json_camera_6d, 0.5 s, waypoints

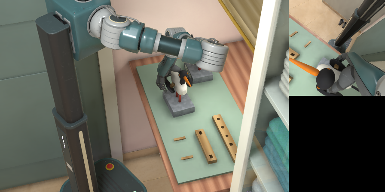R 131 -58 1967, 46 62 63, -85 52 10, 91, tips 15 -6 124, 24 100 125, 6 100 125, -10 40 66, -21 39 60. Base. Camera 2290, -3 -71 -70
{"arm": {"position": [0.131, -0.058, 1.967], "rotation": [0.273, 0.581, -0.767, -0.847, 0.524, 0.096], "gripper": 0.091, "thumb": [0.015, -0.006, 0.124], "index": [0.024, 0.100, 0.125], "middle": [0.006, 0.100, 0.125], "ring": [-0.010, 0.040, 0.066], "little": [-0.021, 0.039, 0.060]}, "base": [0.000, 0.000, 0.000]}

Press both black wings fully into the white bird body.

{"arm": {"position": [0.131, -0.058, 1.967], "rotation": [0.273, 0.581, -0.767, -0.846, 0.524, 0.096], "gripper": 0.072, "thumb": [0.015, 0.002, 0.124], "index": [0.024, 0.088, 0.125], "middle": [0.006, 0.090, 0.125], "ring": [-0.010, 0.041, 0.066], "little": [-0.021, 0.039, 0.060]}, "base": [0.000, 0.000, 0.000]}
